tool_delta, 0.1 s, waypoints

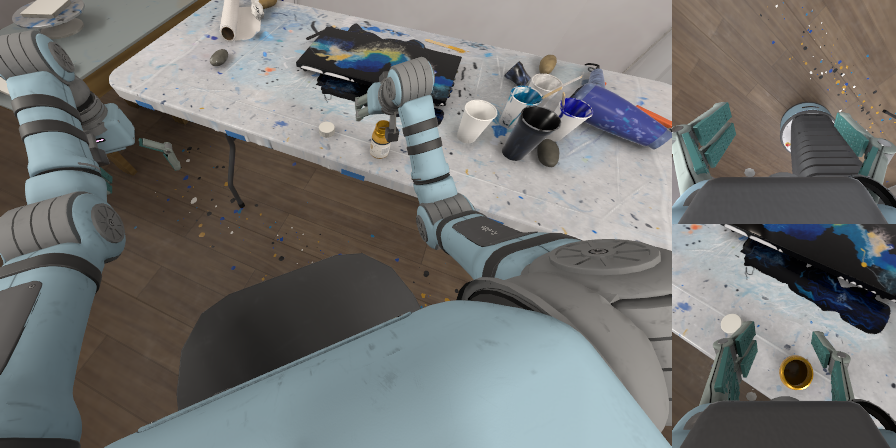R 98 443 568, -10 74 66, 99 2 13, 71. L -393 433 351, 0 100 0, 93 0 37, 120. Camera 558, 0 88 48, 100 0 0

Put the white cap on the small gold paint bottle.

R511481515502493498500 L500500501500500500500
